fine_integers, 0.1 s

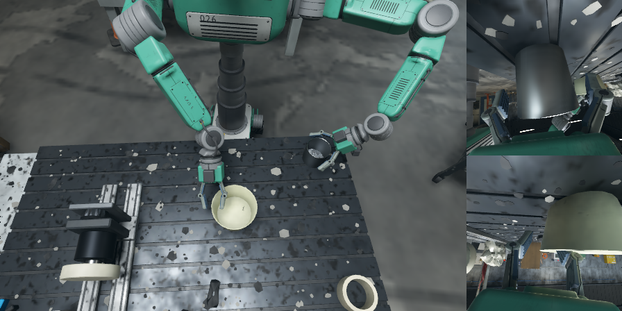R 696 18 63, 74 12 -66, -5 99 12, 42. L 460 351 46, 13 -75 -65, 99 17 0, 116. Base. Camera 946 103 858, -48 -5 -88, -10 99 0
69613,1759,6276,-23,23029,1636,4208,46020,35149,4616,15387,18319,-7063,11600,0,0,0

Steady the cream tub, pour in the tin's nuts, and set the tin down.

69610,1729,6317,16,23065,1721,205,46031,35183,4624,15389,18322,-7064,7595,-6,-10,-1
